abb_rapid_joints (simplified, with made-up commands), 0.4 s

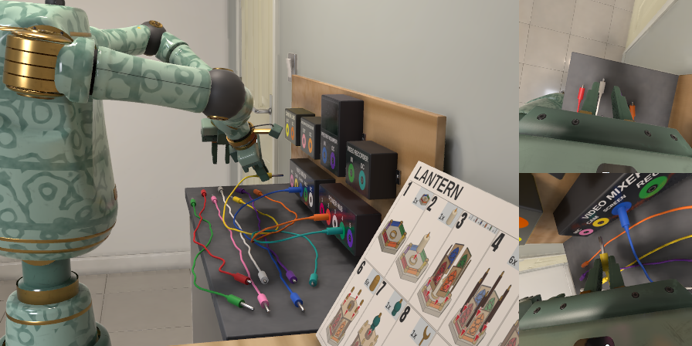R joints 85 -6 -103 77 -146 57 -83, 500 190 98, 45 45 -77, -6 -85 -53, 12. L joints 111 57 -131 112 -138 99 -64, 417 401 98, 0 43 -90, 100 -1 0, 23. Torso joints 372. Base. Camera 230 -1344 442, 16 96 -21, 99 -17 0
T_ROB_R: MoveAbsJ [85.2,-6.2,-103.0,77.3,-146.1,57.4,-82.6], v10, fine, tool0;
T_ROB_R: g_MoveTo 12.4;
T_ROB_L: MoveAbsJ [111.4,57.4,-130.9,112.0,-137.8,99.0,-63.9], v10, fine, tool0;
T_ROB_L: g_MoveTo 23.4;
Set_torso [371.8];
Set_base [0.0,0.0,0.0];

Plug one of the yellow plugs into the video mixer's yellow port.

T_ROB_R: MoveAbsJ [81.1,-7.1,-103.3,70.2,-142.3,49.0,-88.6], v80, fine, tool0;
T_ROB_R: g_MoveTo 0.0;
